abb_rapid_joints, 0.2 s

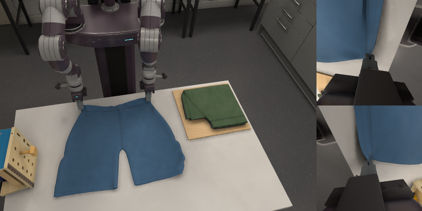R joints 7 62 43 108 -1 -43 -97, 267 -213 37, 18 -1 -98, 98 0 18, 3. L joints -11 62 44 107 0 -43 -79, 261 149 33, 17 -3 -99, -99 -1 -17, 4. Torso joints 838. Base. Camera 1116 -8 1139, -58 15 -80, 18 98 5
T_ROB_R: MoveAbsJ [7.1,61.9,42.6,108.5,-0.6,-43.4,-96.7], vmax, fine, tool0;
T_ROB_R: g_MoveTo 3.3;
T_ROB_L: MoveAbsJ [-11.3,61.6,44.5,106.9,0.2,-42.9,-78.7], vmax, fine, tool0;
T_ROB_L: g_MoveTo 3.9;
Set_torso [838.2];
Set_base [0.0,0.0,0.0];

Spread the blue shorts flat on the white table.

T_ROB_R: MoveAbsJ [7.3,62.8,42.8,108.2,-0.5,-42.2,-97.0], vmax, fine, tool0;
T_ROB_R: g_MoveTo 5.0;
T_ROB_L: MoveAbsJ [-11.6,62.5,44.7,106.6,-0.2,-41.7,-78.0], vmax, fine, tool0;
T_ROB_L: g_MoveTo 6.2;
Set_base [0.2,0.0,0.0];
